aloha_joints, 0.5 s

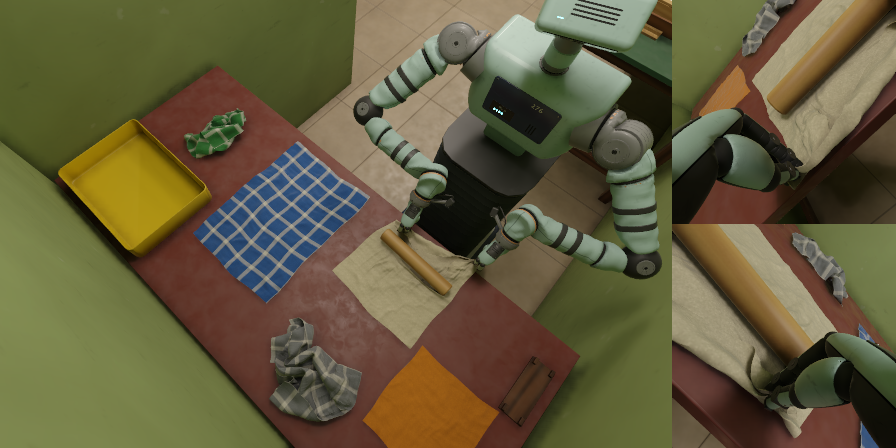R joints 49 34 -74 115 44 -103 118, 402 -52 20, 0 0 -100, 100 5 0, 0, tips 11 32 106, 18 40 105, 3 42 106. L joints 26 56 -57 136 39 -99 107, 352 181 44, 0 0 -100, -100 0 0, 0, tips 12 -37 104, 18 -40 105, 3 -36 105. Torso joints 266. Base. Camera 927 111 1178, -30 -27 -91, -68 73 1
[0.461, 0.972, -0.999, 2.366, 0.681, -1.725, 1.868, 0.00, 0.012, -0.037, 0.104, 0.018, -0.040, 0.105, 0.003, -0.036, 0.105, 0.847, 0.598, -1.291, 2.002, 0.771, -1.801, 2.063, 0.00, 0.011, 0.032, 0.106, 0.018, 0.040, 0.105, 0.003, 0.042, 0.106, 0.266, 0.000, 0.000, 0.000]

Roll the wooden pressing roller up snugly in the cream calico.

[0.460, 0.971, -0.999, 2.365, 0.681, -1.726, 1.869, 0.00, 0.018, -0.071, 0.083, 0.014, -0.017, 0.090, 0.005, -0.026, 0.097, 0.848, 0.646, -1.238, 2.104, 0.861, -1.889, 2.080, 0.00, 0.018, 0.076, 0.081, 0.013, 0.016, 0.090, 0.004, 0.028, 0.097, 0.266, 0.000, 0.000, 0.000]
